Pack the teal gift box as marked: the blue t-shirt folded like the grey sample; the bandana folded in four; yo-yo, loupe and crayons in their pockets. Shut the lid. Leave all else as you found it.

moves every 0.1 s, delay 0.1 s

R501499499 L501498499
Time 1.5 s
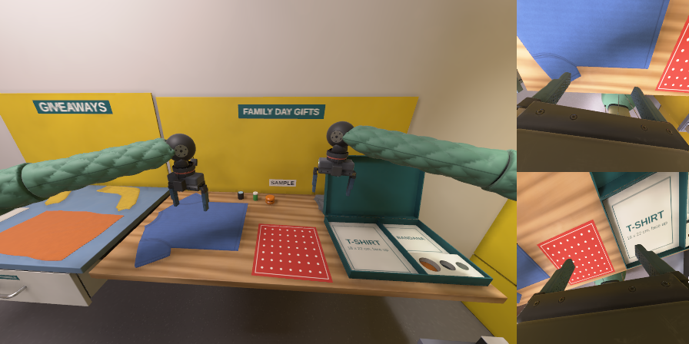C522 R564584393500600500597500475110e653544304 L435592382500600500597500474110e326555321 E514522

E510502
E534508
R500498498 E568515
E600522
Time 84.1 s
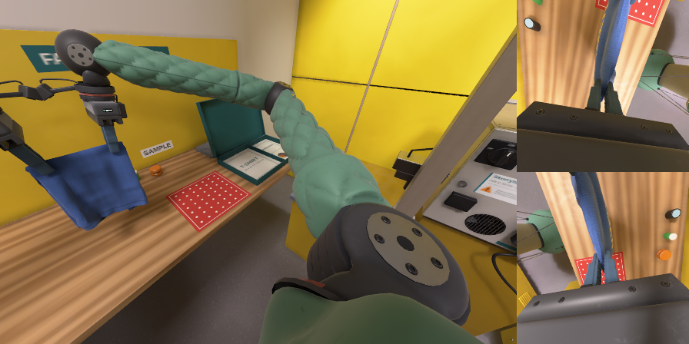C536 R392561351489598486422500563007e509539408 L372561326511598514578500437008e331508197 E449535

hold
hold
hold
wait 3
L500499498e500500505
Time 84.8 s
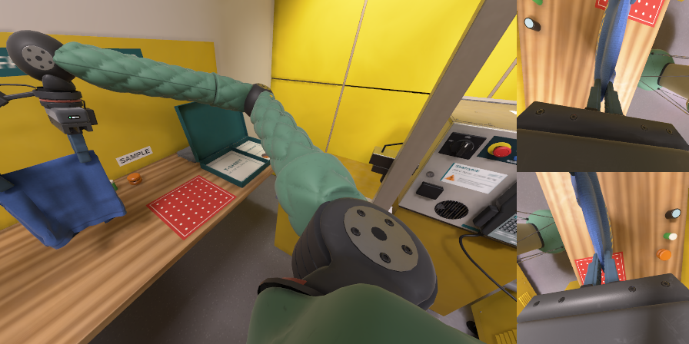C535 R385562344490598486418500558007e498539408 L367561318510598514582500442008e333508187 E445535

Le499500505
R501499499
Re497498500 Le497501505
Re497497500 Le497498506
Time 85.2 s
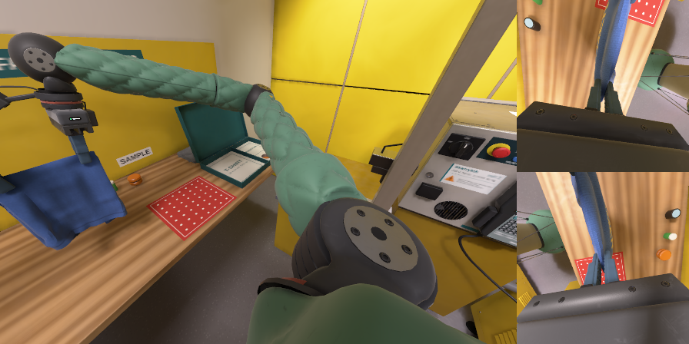C535 R385563344490598486418500558007e498540408 L367562318510598514582500442008e333508187 E445535

Re497496500 L500499499e497497506
Re497497500 Le497498506
Re497496501 Le496496505
Re497494501 Le496494505
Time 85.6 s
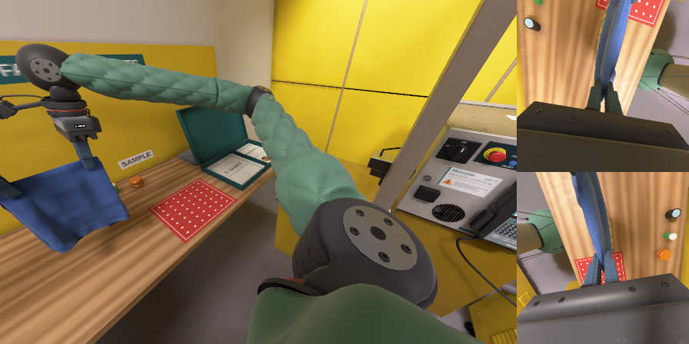C535 R385567344490598486418500558007e499541409 L366567318510598514582500442008e332510187 E445535

Re497493501 L501499498e496494506
Re497493501 Le496494506
Re497492501 Le496493506
Re497492501 Le496494506
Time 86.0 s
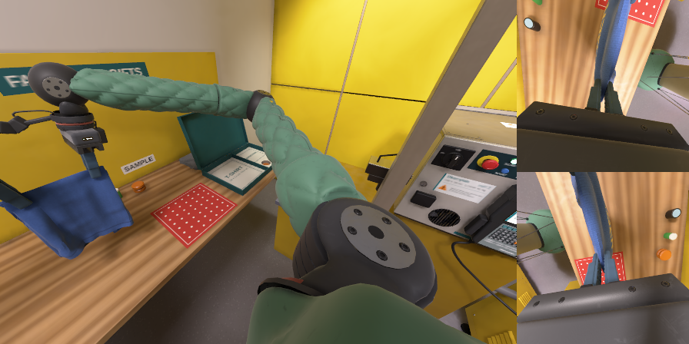C535 R385575344490599486418500558007e500545409 L367575318510598514582500442008e331513187 E445535

Re497493500 Le496494506
R500499498e496493500 Le496493506
Re496492500 Le496494506
Re497492500 Le496494506
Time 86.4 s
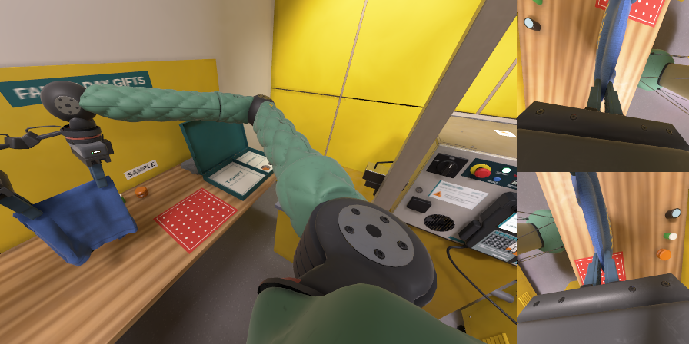C535 R385583344490598486418500558007e501549410 L367583318510598514582500442008e330517188 E445535

Re497493500 Le496494506
Re497492500 Le496493507
Re497490500 Le496492507
Re497490500 Le497492507
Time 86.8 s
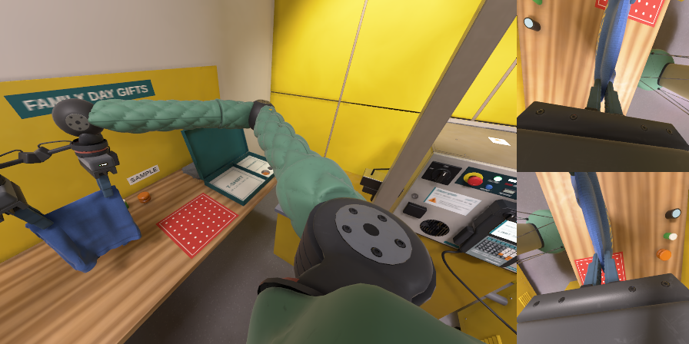C535 R385592344490598486418500558007e501553410 L367592318510598514582500442008e329521189 E445535

Re496491500 Le497493507
Re496492499 Le497493507
Re496491499 Le497493507
R501498499e496491499 Le497493507
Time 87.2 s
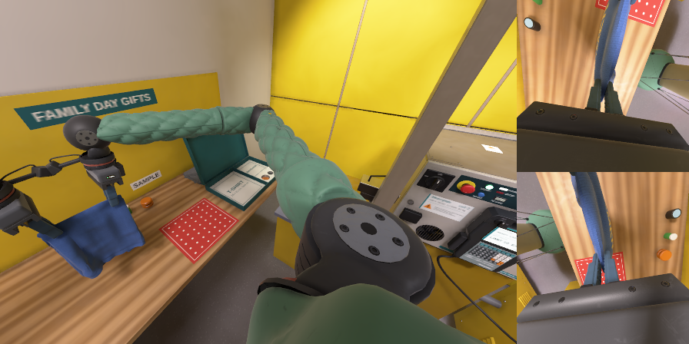C535 R385602344490598486418500558007e502557410 L367601318510598514582500442008e328525190 E445535

Re496491499 Le497493507
Re496491499 L501498498e497494507
Re496493499 Le498496507
Re495495499 Le499497506
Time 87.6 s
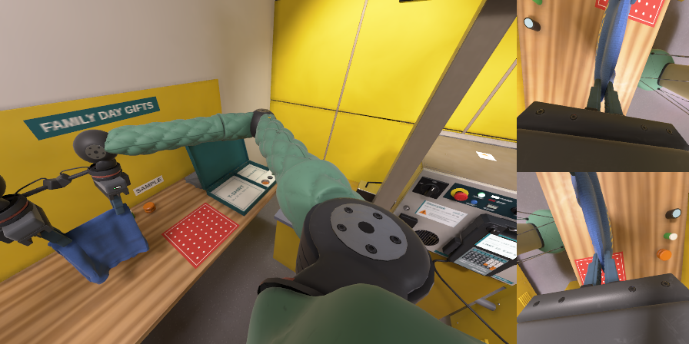C535 R385611344490598486418500558007e502561410 L367611318510598514582500442008e327529191 E445535

R500498499e495497499 Le499499506
Re495498499 Le498500506
L500497498
R501498498
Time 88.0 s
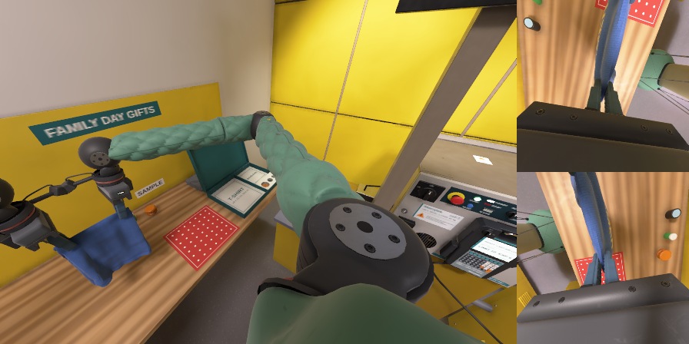C535 R385615344490598486418500558007e503563410 L367615317510598514582500442008e327532191 E445535

hold
hold
hold
hold
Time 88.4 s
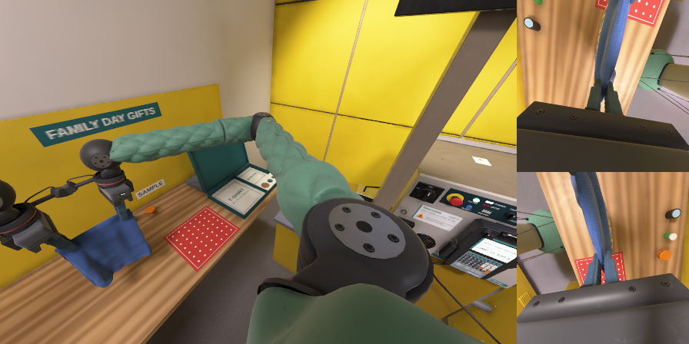C535 R385616344490598486418500558007e503564410 L367616317510598514582500442008e327532191 E445535

hold
hold
hold
hold
R502498498 L502498498 B502500500
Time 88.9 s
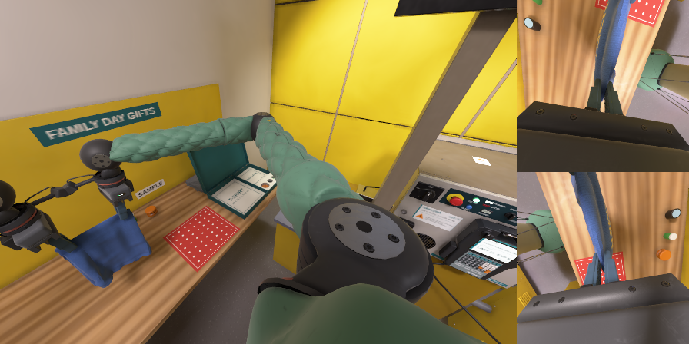C535 R386616344490598486418500558007e503564410 L367616317510598514582500442008e327532191 E445535

R504498496 L504498496 B504500500
R505498495 L505499495 B506500500
R506499494 L506499494 B507500500
R508498493 L507499493e500500503 B509500500
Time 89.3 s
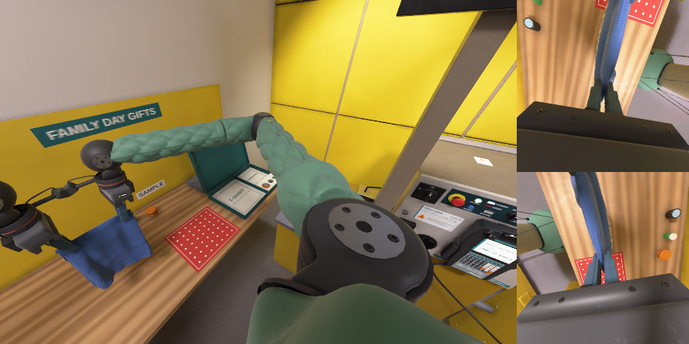C535 R387616343490598486418500558007e503564410 L368616316510598514582500442008e327532191 E445535

R510498492 L510498492 B511500500
R511498492 L511498491 B513500500
R512499491 L511499490 B514500500
R512498490 L511498490 B515500500
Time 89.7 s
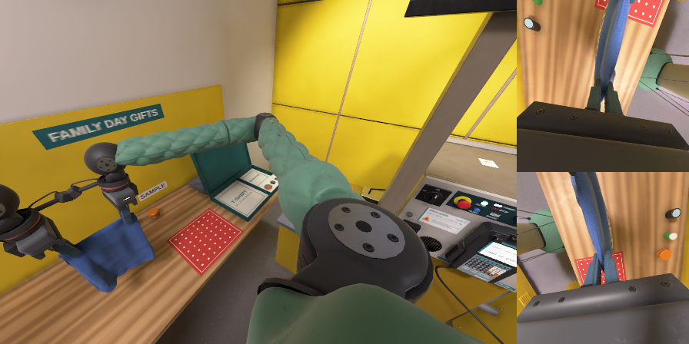C535 R391617340490598486419500558007e506564410 L372617314510598514582500442008e327531190 E445535

R512499490 L512498490 B516500500
R513498489e501499500 L513498489 B516500500
R514498490 L514499489 B516500500
R514498489 L514498489 B516500500
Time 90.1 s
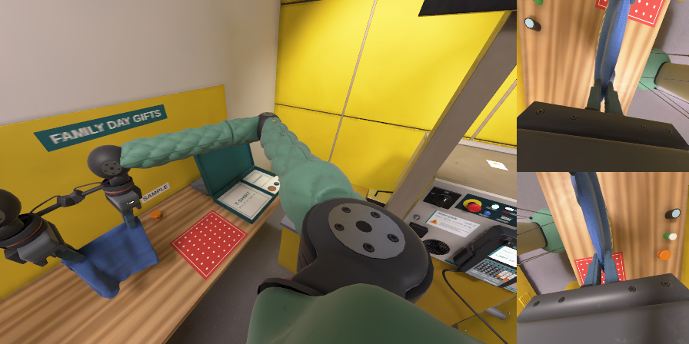C535 R396617336490598486418500558007e509564410 L378617310510598514582500442008e327531188 E445535

R513498490 L513498490e500500501 B516501500
R512498490 L512499490e501498502 B515500500
R511498491 L511499490e500501501 B514500500
R510499492 L510498492 B512500500
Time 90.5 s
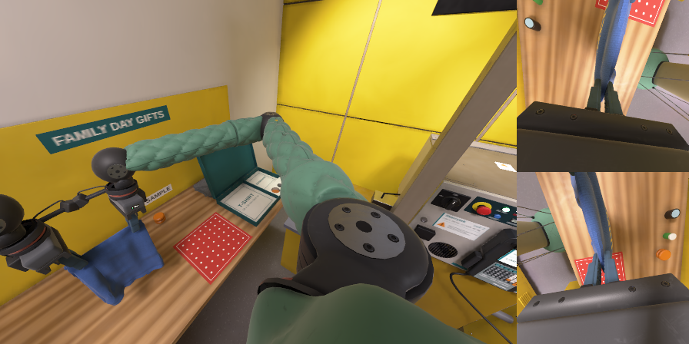C535 R402617332490598486419500558007e511564411 L383617306510598514582500442008e327529187 E445535

R509498493 L509498493 B511500500
R508498493 L508498493 B509500500
R506498494 L506498495 B507500500
R505499495 L505498495 B505500500
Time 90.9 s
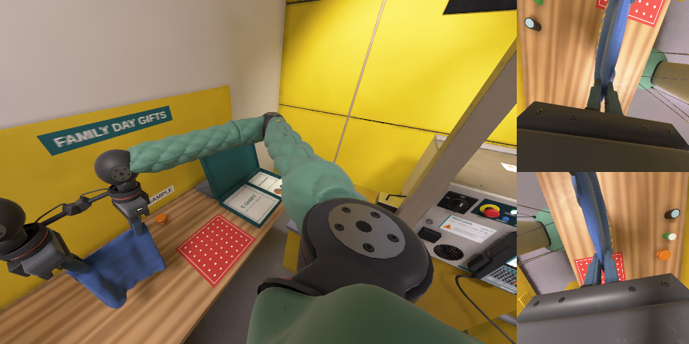C535 R405617330490598486418500558007e512564411 L386617304510598514582500442008e327529186 E445535

B503500500
hold
hold
R501498498
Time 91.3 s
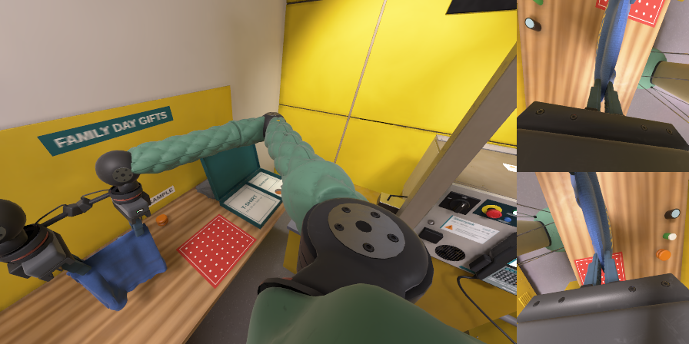C535 R406617329490598486418500558007e512564412 L387616303510598514582500442008e327529186 E445535

hold
hold
hold
hold
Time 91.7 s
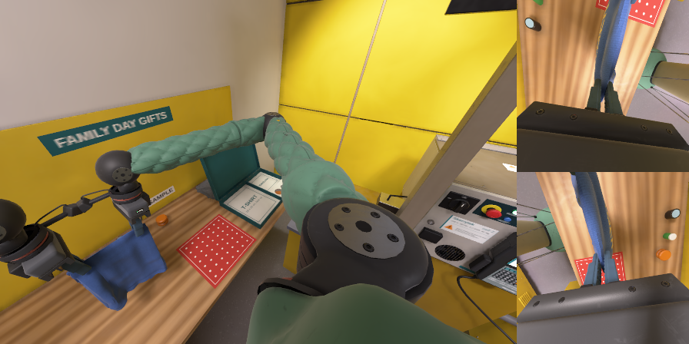C535 R406617329490598486418500558007e512564412 L387616303510598514582500442008e326530187 E445535

hold
hold
hold
hold
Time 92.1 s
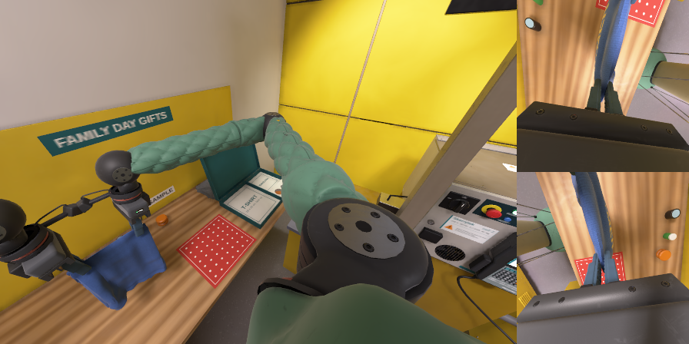C535 R406617329490598486418500558007e512564412 L387616303510598514582500442008e326530187 E445535

B500499500
B500495500
B500489500
B500482500
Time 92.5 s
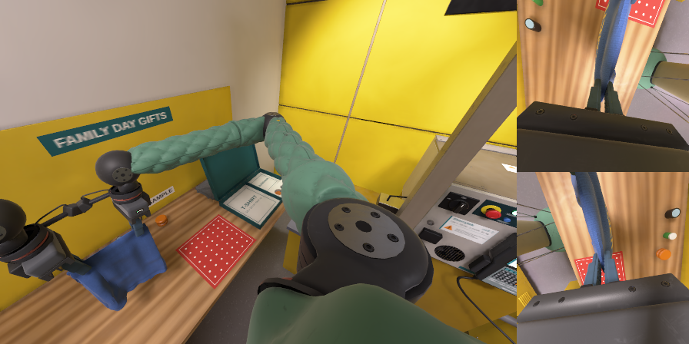C535 R406617329490599486418500558007e513564412 L387617303510598514582500442008e327530187 E445535

B500475500
B500469500
B500463499
B500457499
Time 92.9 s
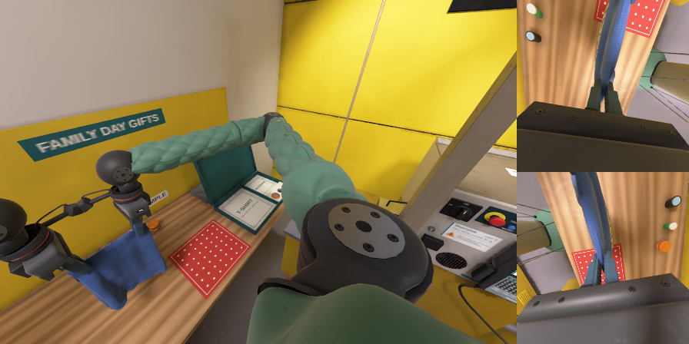C535 R406617330490599486418500558007e512564411 L387616304510598514582500442008e326530186 E445535

B500453499
B500449499
B500446499
B500444499
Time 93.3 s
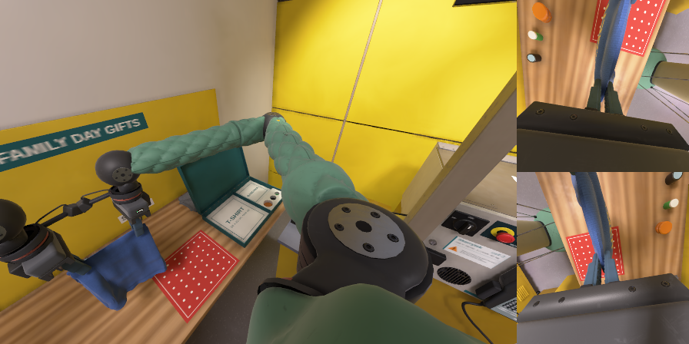C535 R406617329490598486418500558007e511564410 L387616303510598514582500442008e325530185 E445535

B500440499
B500440499
B500441499
B500442499
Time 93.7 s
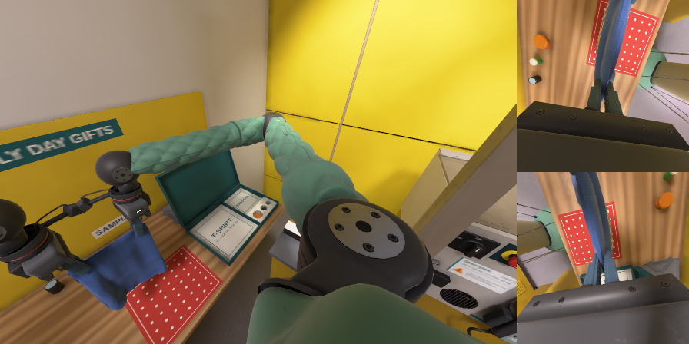C535 R406617329490598486418500558007e510564409 L387616303510598514582500442008e325529184 E445535

B500443499
B500448499
B500453499
B500456500
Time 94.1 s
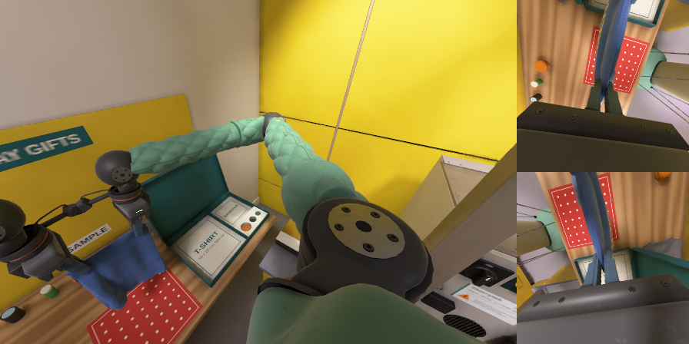C536 R405617329490598486418500558007e510564409 L387616303510599514582500442008e324529183 E445535

B500461500
B500467499
B500473499
B500480500
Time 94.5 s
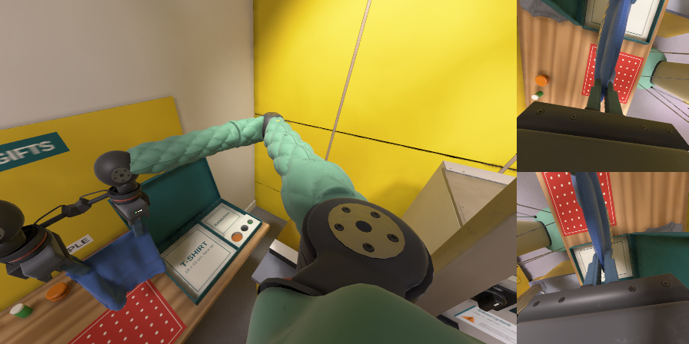C535 R405617329490598486418500558007e510564410 L387616303510598514582500442008e325530184 E445535

B500488500
B500494500
hold
hold
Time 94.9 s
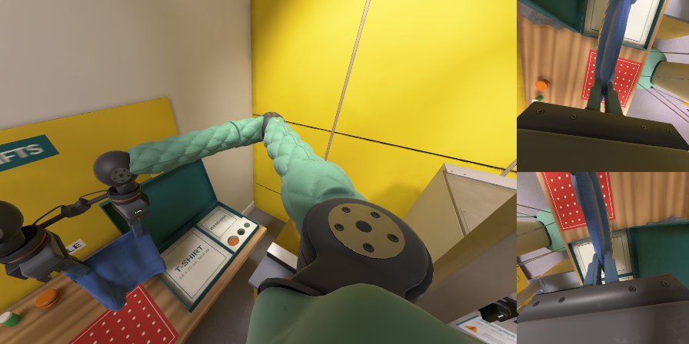C535 R405617328490598486418500558007e511564411 L386616302510598514582500442008e326530185 E445535

hold
hold
E502500
E517505
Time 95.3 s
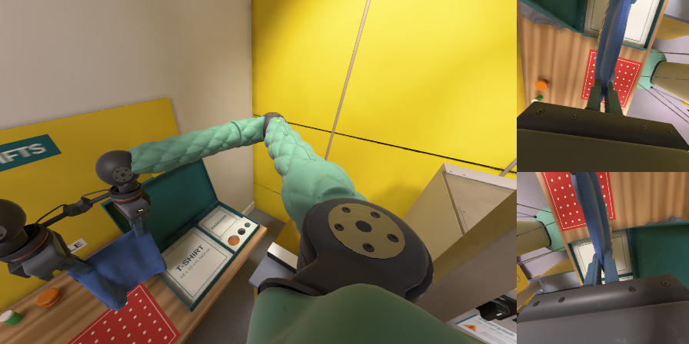C535 R406617329490598486418500558007e512564412 L387616303510598514582500442008e327530187 E445535

E545516
E579528
E604537
E613540
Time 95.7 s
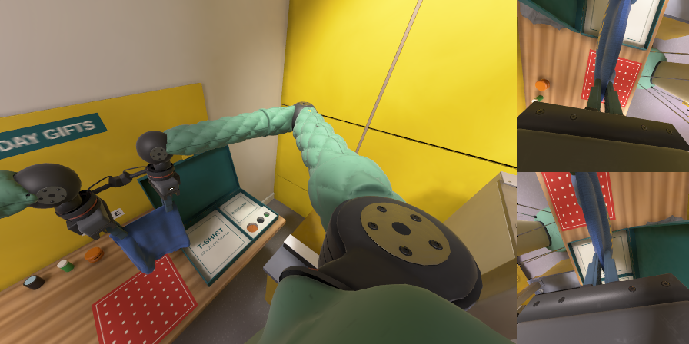C540 R428615346487598488432500573007e550563405 L405615324513598512568500427008e322528222 E457539

E602536
E573525
hold
hold
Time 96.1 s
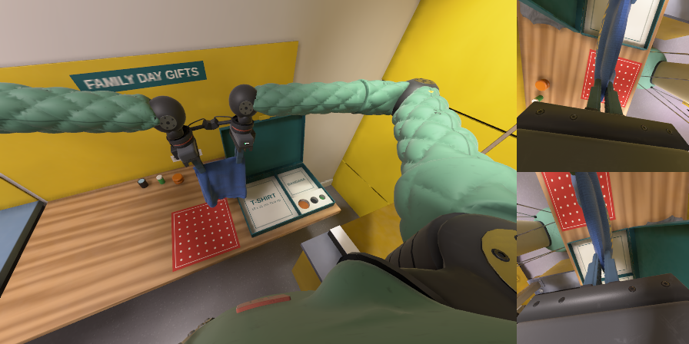C548 R480612364484598494467500594007e615560370 L450612353516598506534500406008e334525292 E480547

hold
hold
hold
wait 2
R502498500501500500500 L502499500501499500500
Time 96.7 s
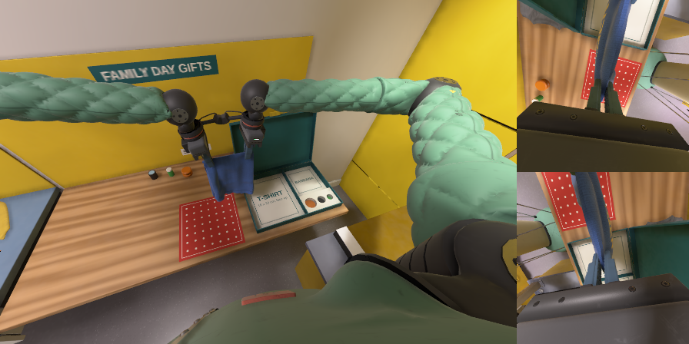C548 R485612364484598495470500595007e620559366 L454611355517598505530500405008e336525298 E482548

R506498502502500501500 L506499502502499501500
R513498504503500501500 L513498504503499501500
R518499507504500501500 L518498506504500501500
R523498510504500501500 L522498509504499501500
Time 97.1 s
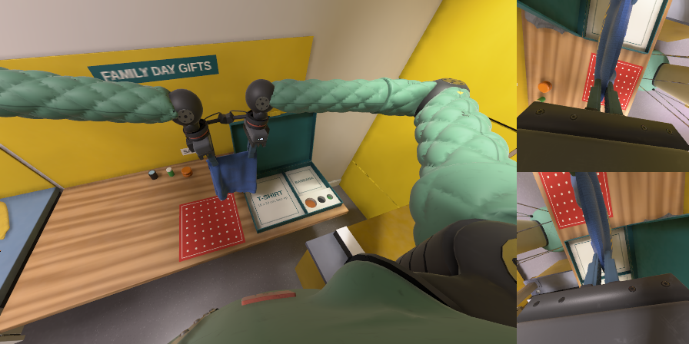C548 R489612366483598498470497595007e624559364 L459611356516598509531503405008e339524301 E482548

R525498511504500501500 L525498511504499501500e524498523
R527498512504500501500 L526498512504499501500e527497524
R527498513504500501500 L527498513504499502500e526498524
R526497513505500501500 L526499512505499501500e525500522
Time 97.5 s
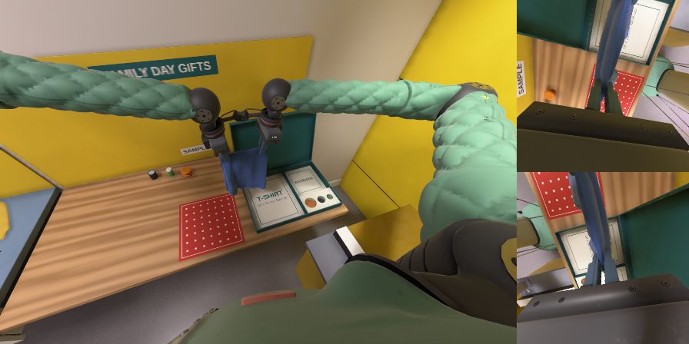C548 R500612371481598503470491595007e634559356 L469611362514598514532509406008e347522309 E482548

R524498513505500501500 L524499512505499501500
R520498512505500502500 L520498511505499501500
R516498510504500502500 L516498510504499501500
R513499510504500501500 L512500510504499501500
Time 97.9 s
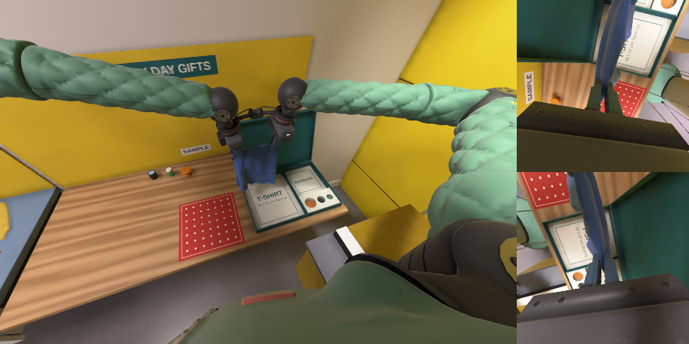C548 R509611377478597510471484594007e643559348 L479611367512597520532516407008e357520317 E482548

R510502511504500501500 L509502510505499501500
R508505512505500501500 L508505511505500502500
R507508513505500501500 L508508513505500502500
R507510514505501501500 L506510514505499501500e514506511
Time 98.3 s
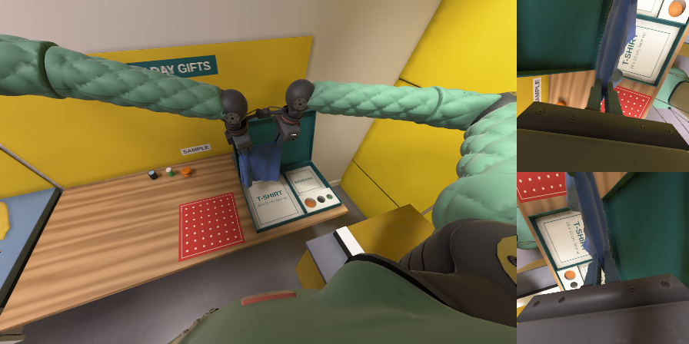C548 R514613382477596515471478593007e648560343 L484613372509596526532522408008e363520321 E482548

R506511515505501501500 L505511514505499501500
R505511514504500501500 L505510513504499501500
R504511512504500502500e501503498 L503511513504499501500
R503510511504500502500 L502510512504500501500
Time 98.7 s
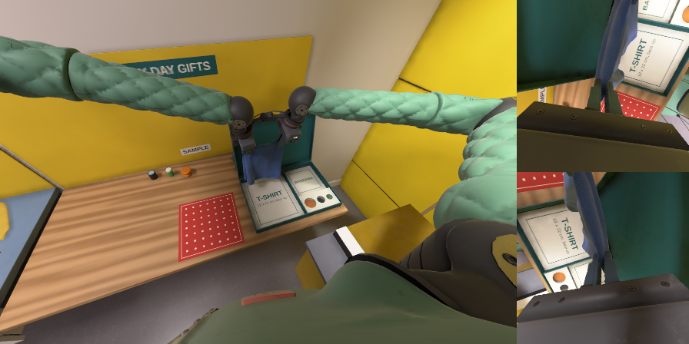C548 R516619389475595521472472592007e650561341 L486619379507595532533528410008e368522325 E482548

R502508509504500501500 L502509509504500501500
R501505506504501501500 L501505506504499501500
R501503504 L500503504503499501500
R500501501502500500500 L500500501502500501500
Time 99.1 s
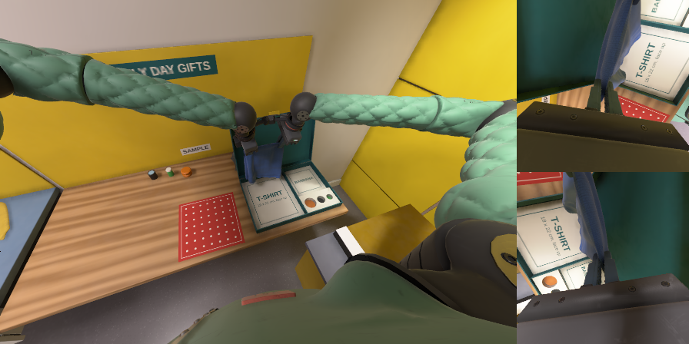C548 R517622393473593526474467591007e651562339 L487622383506593537533533411008e371525327 E482548

hold
hold
hold
hold
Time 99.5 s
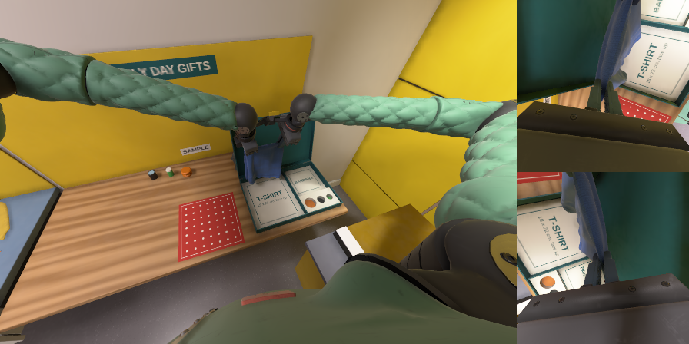C548 R517623393473592527473466590007e651562339 L487623383505593537532534412008e372525328 E482548

R500498499
R501498499 L500499499
hold
hold
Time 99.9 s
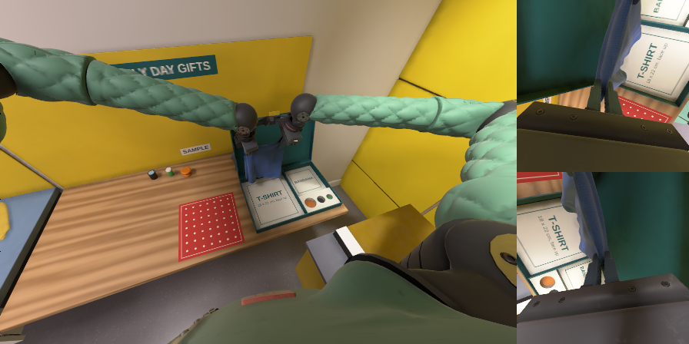C548 R518623393473593527473466590007e651562339 L487623383505593537532534412008e372525328 E482548

hold
hold
hold
R500499499
hold
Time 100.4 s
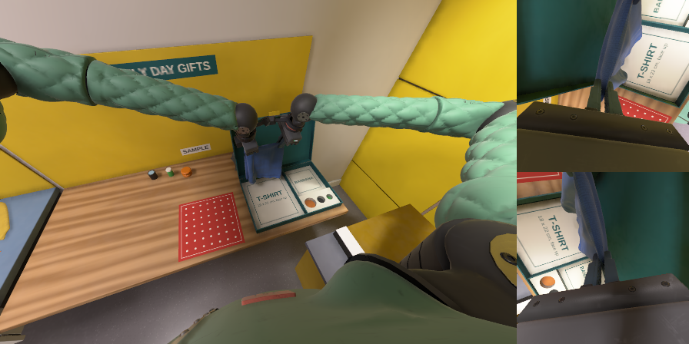C548 R518623393473593527473466590007e652562339 L487623383505593537532534412008e372525328 E482548

hold
hold
hold
hold
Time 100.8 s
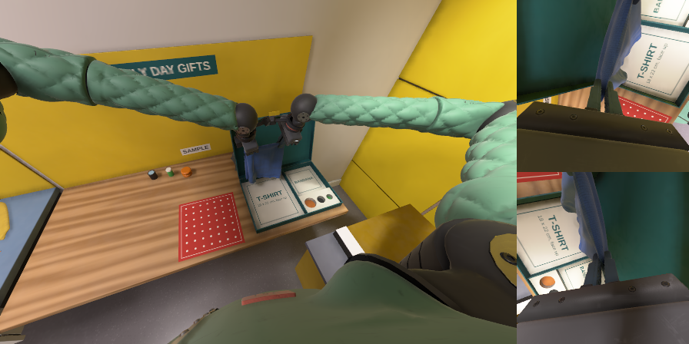C548 R518623394473592527473466590007e652562339 L487623383505593537532534412008e372525328 E482548

hold
R499500500 L499501501
R498503503 L498504503
R497507505 L497507505
R497510506 L496510506
R497511506 L497511506
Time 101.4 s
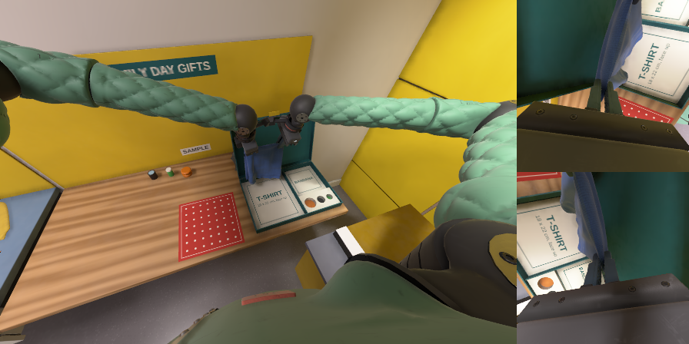C548 R517625395473593527473466590007e651563340 L487625385505593537532534412008e372526328 E482548

R497511505 L498511504e505510505
R499510501 L499510500
R500509497 L500509497
R501507494 L500508495
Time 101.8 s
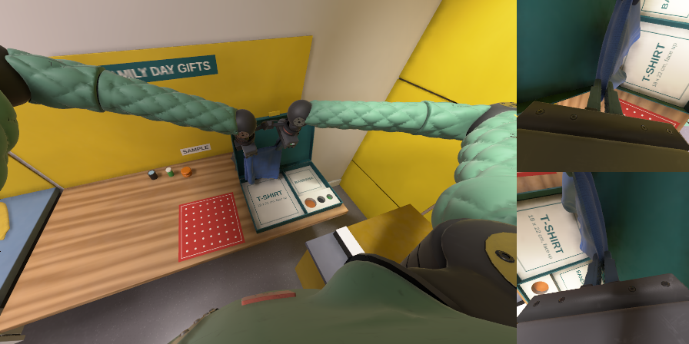C548 R517631397473593527473466590007e649565341 L486630387505593537532534412008e373530329 E482548

R501507493 L501508493
R501507492 L501508492
R501508492 L501508491
R502507490 L502506490
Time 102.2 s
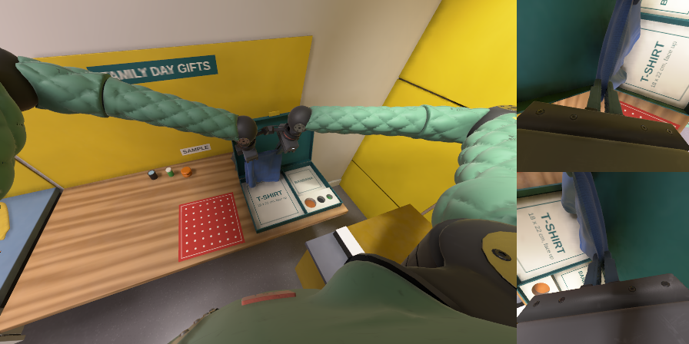C548 R517635395473592527473466590007e650567340 L487635385505593537532534412008e373532330 E482548

R503506489 L503505489
R504504487 L504505487
R505504485 L504505485e506505504
R505505484 L504504484
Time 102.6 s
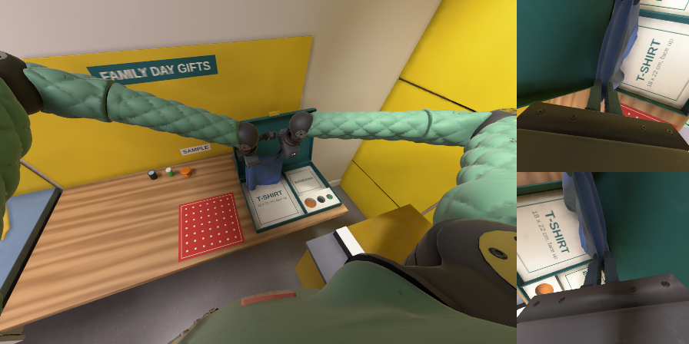C548 R518638391473592527473466590007e652568338 L488638381505593537533534412008e374535331 E482548

R504506485 L504505485
R504508484 L504508484
R504509485 L504510485
R504510486 L503511485
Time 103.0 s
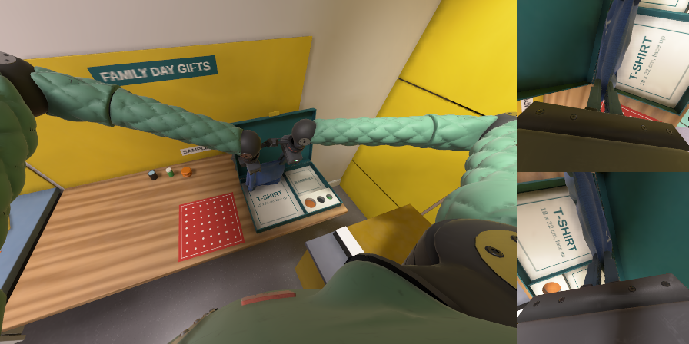C548 R520641385473592527473466590007e654569335 L490641375506593538532534412008e375536332 E482548

R504510486 L503511486
R503508489 L502508488
R502506491e500501500 L502506491
Re499499502
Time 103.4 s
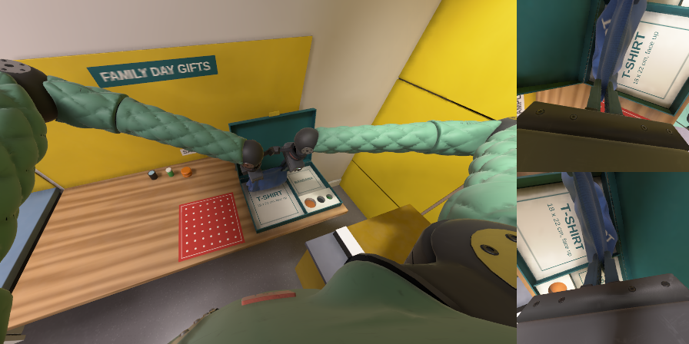C548 R522646380473592527473466590007e656570333 L492646370505593537532534412008e376540333 E482548

hold
R499498499 L499498499
hold
R500499498
R500499496 L500499496
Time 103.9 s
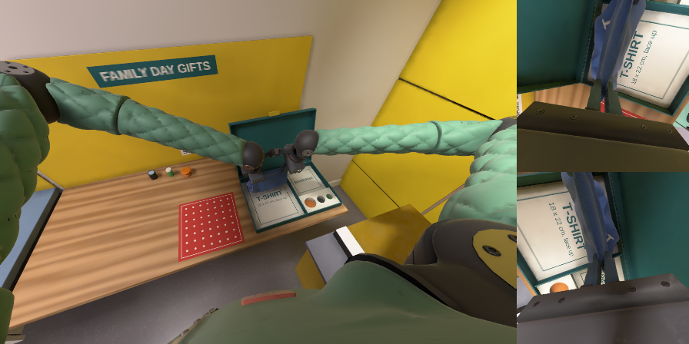C548 R522647379473592527473466590007e656569333 L492647369505593537532534412008e376541333 E482548

R501499493 L501500493e503502502
R502500489 L502501489e506501503
R504501486 L503501485
R505502483 L504502482
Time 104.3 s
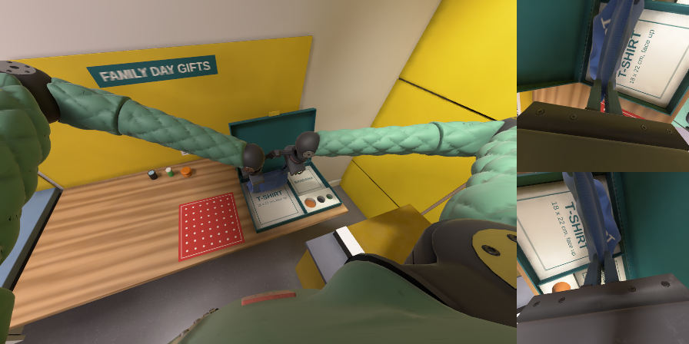C548 R523647377473593527473466590007e657569332 L493647367506593537533534412008e377541333 E482548

R505503482 L505503482
R504504482 L505503483
R504504484 L504504483
R504505484 L504506483
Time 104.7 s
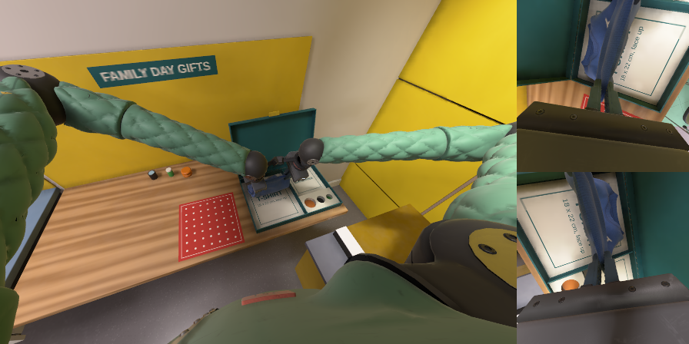C548 R525649370473592527473466590007e659569328 L495649360505593537533534412008e379543335 E482548

R505507484 L504507484
R505510483 L504510483
R505512482 L505512483e508511505
R504512483 L504512484
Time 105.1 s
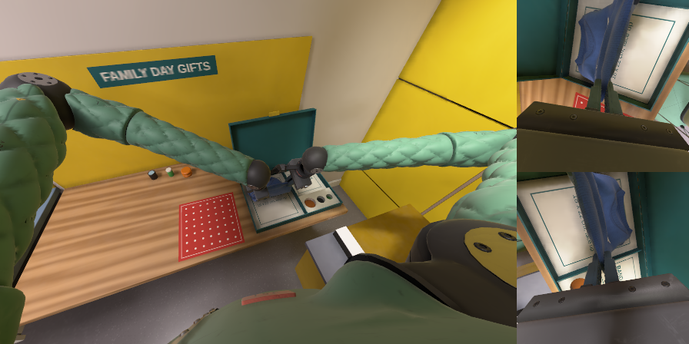C548 R527653363473592527473466590007e661570325 L497653353506593537532534412008e380547336 E482548

R504511486 L504511485
R503510489 L502510488
R502505493 L501505493
L500502496
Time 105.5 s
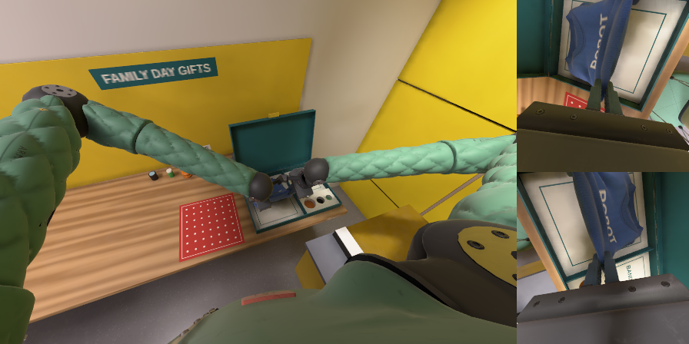C548 R529660358473592527473466590007e662572324 L499660348505593538532534412008e383553337 E482548

R500499497
hold
hold
hold
